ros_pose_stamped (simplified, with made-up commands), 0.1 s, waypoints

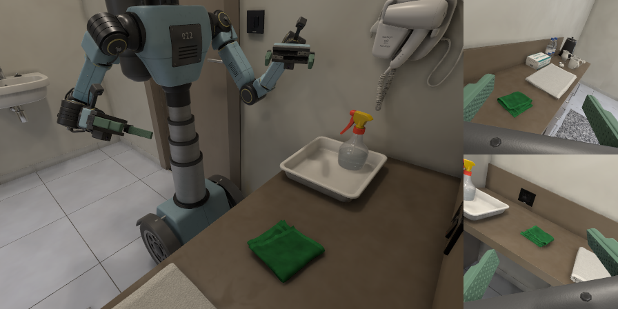R 309 -357 978, 93 36 -10, 35 -76 55, 110. L 504 44 1107, 47 -87 -12, -88 -48 5, 110. Camera 894 -608 1239, -60 63 -50, 73 68 -3
right_pose: {position: {x: 0.3085, y: -0.3570, z: 0.9775}, orientation: {x: 0.657, y: 0.342, z: 0.668, w: 0.071}}
right_gripper: {position: 0.1100}
left_pose: {position: {x: 0.5044, y: 0.0443, z: 1.1070}, orientation: {x: 0.651, y: -0.367, z: 0.562, w: 0.355}}
left_gripper: {position: 0.1100}

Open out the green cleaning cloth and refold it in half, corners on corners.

right_pose: {position: {x: 0.3184, y: -0.3522, z: 0.9796}, orientation: {x: 0.639, y: 0.394, z: 0.650, w: 0.121}}
left_pose: {position: {x: 0.5281, y: 0.0355, z: 1.1089}, orientation: {x: 0.666, y: -0.372, z: 0.554, w: 0.333}}
